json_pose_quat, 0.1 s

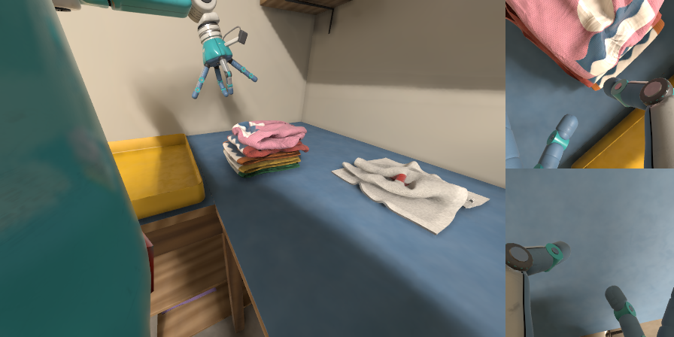R 475 -303 203, 1 0 -100, -98 -20 -1, 46, tips 0 -30 123, 96 0 108, 0 29 123, -97 0 108. L 417 550 217, 15 -25 -96, -25 -95 21, 36, tips 0 25 123, 96 0 108, 0 -25 123, -96 0 108. Base. Head 52 29. Camera 133 71 257, 54 69 -48, 78 -62 0
{"right": {"position": [0.475, -0.303, 0.203], "rotation": [0.003, -0.774, 0.633, -0.001], "gripper": 0.046, "thumb": [0.000, -0.030, 0.123], "index": [0.096, 0.000, 0.108], "middle": [0.000, 0.029, 0.123], "ring": [-0.097, 0.000, 0.108]}, "left": {"position": [0.417, 0.550, 0.217], "rotation": [0.115, 0.982, -0.115, 0.092], "gripper": 0.036, "thumb": [0.000, 0.025, 0.123], "index": [0.096, 0.000, 0.108], "middle": [0.000, -0.025, 0.123], "ring": [-0.096, 0.000, 0.108]}, "base": [0.000, 0.000, 0.000], "head": [0.901, 0.500]}

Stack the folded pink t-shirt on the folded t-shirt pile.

{"right": {"rotation": [0.002, -0.774, 0.633, -0.001], "thumb": [0.000, -0.031, 0.123], "index": [0.097, 0.000, 0.108], "ring": [-0.098, 0.000, 0.108]}, "left": {"position": [0.439, 0.531, 0.200], "rotation": [0.121, 0.985, -0.101, 0.070]}}
